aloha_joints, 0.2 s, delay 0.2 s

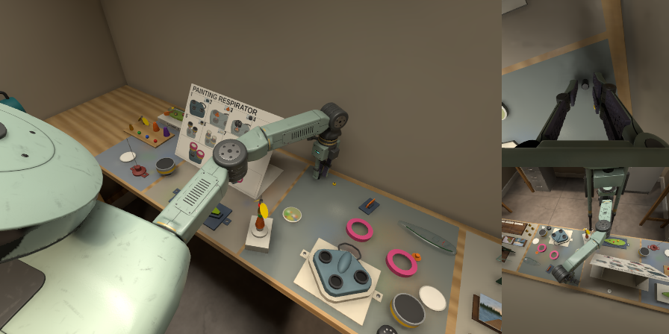R joints 3 102 95 42 78 96 -105, 850 -284 871, -1 0 -100, 86 -50 -1, 26. Torso joints 585. Base. Camera 77 -315 1568, 68 27 -68, 38 -93 1
[0.052, 1.780, 1.657, 0.740, 1.359, 1.673, -1.836, 0.21, 0.585, 0.000, 0.000, 0.000]

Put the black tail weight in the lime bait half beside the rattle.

[0.049, 1.778, 1.657, 0.744, 1.359, 1.669, -1.837, 0.04, 0.585, 0.000, 0.000, 0.000]
